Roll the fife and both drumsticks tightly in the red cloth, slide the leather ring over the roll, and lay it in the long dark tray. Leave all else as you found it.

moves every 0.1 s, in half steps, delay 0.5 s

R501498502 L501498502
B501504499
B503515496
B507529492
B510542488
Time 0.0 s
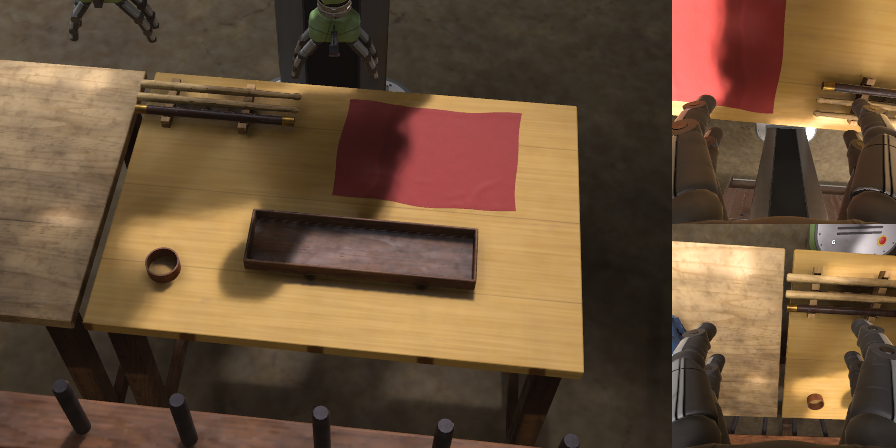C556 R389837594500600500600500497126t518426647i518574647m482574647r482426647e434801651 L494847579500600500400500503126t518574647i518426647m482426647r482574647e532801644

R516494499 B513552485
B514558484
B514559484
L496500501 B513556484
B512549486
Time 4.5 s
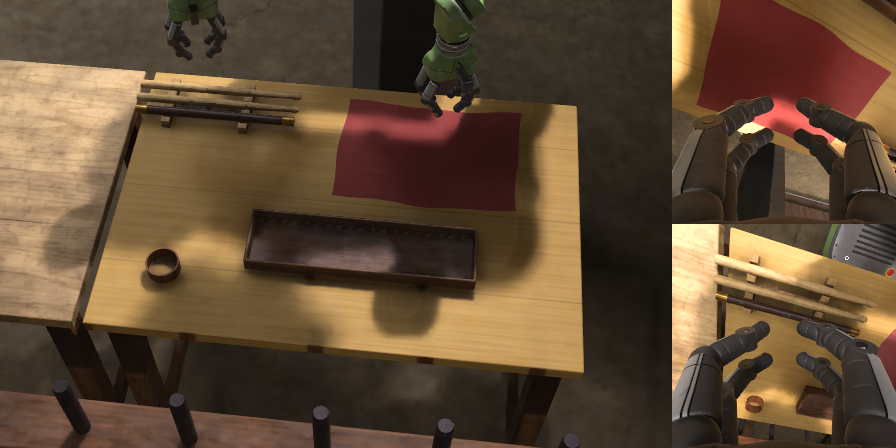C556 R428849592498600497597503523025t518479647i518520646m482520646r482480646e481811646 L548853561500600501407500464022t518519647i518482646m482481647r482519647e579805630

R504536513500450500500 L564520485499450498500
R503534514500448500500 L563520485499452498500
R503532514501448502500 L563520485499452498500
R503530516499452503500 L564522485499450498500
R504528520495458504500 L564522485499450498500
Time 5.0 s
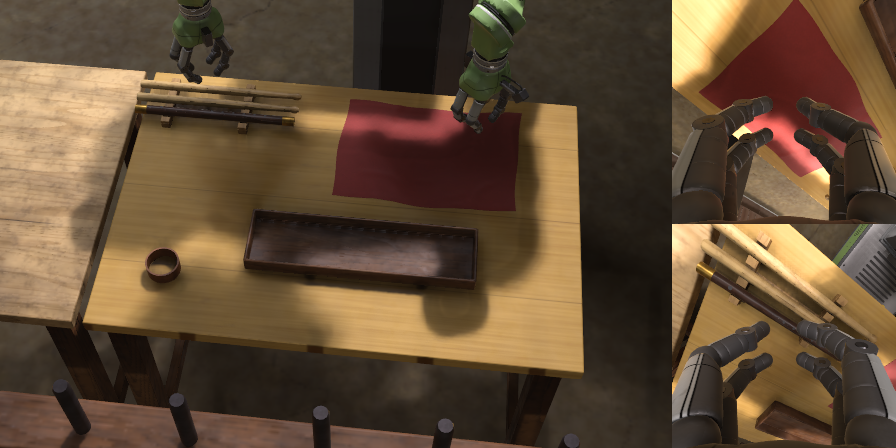C556 R429862591499600498583502556025t518479647i518520646m482520646r482480646e482815647 L565859557499600501433500426022t518519647i518481646m482481647r482519647e581809631

R503526522491464503500 L564520485499450498500
R502522525487470504500 L563520485499450498500
R501498502500500500500 L501498502500500500500
hold
hold
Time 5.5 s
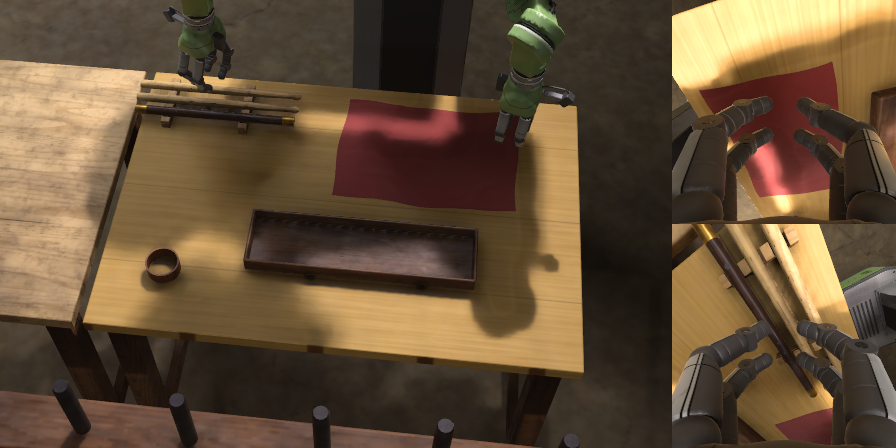C556 R430870594499600497553503585025t518479647i518520646m482520646r482480646e484816649 L580864553499600501468500405022t518519647i518481646m482481647r482519647e582812629

hold
hold
hold
hold
L501500502
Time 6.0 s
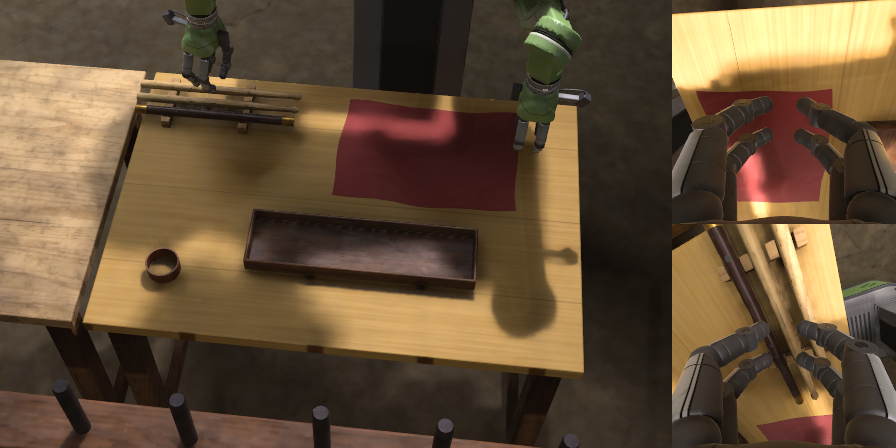C556 R430873596498600495544505589025t518479647i518520646m482520646r482480646e487817652 L585866551499600501481501402022t518519647i518481646m482481647r482519647e582813627

R501500502
hold
hold
hold
hold
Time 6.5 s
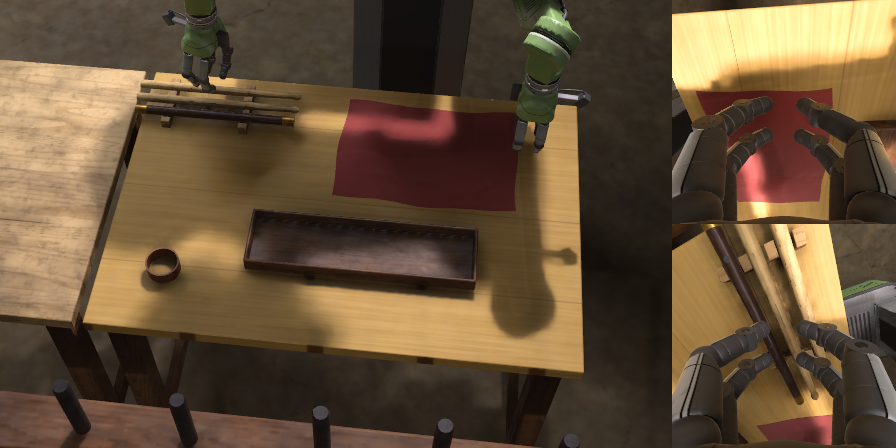C556 R430872596498600495545505589025t518479647i518520646m482520646r482480646e487817652 L585866551499600501481501402022t518519647i518481646m482481647r482519647e582813627

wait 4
R501500502
R499504504498496501500
R499508509496494499500e506516504 Le500498500
R498510513494490500500
R498510513492488501500
R499510515492486501500
R500510519490484501500
R502506518491482503500
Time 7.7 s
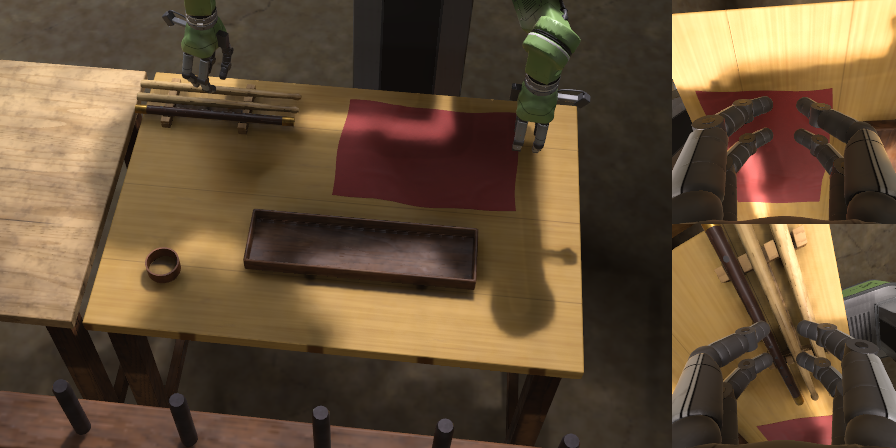C556 R430873596499600494543506590025t518479647i518520646m482520646r482480646e488818652 L585866551499600501481501402022t518519647i518481646m482481647r482519647e582813627

R502502518489482504500
R502498518489484504500
R500494519491484505500
R501492516491484505500
R502490512491486505500
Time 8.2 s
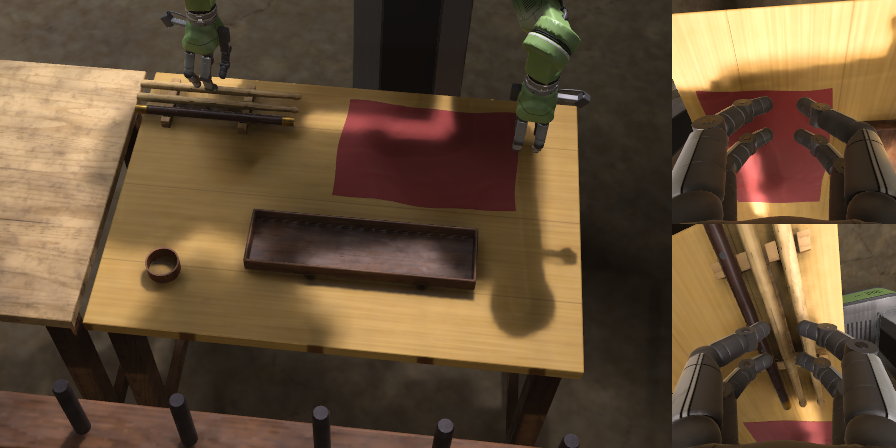C556 R430876600499599486532513594025t518479647i518520646m482520646r482480646e492819655 L585866551499600501481501402022t518519647i518481646m482481647r482519647e582813627

R504490511493490504500
R501490508497492503500
R500494506499494503500
hold
R501498502
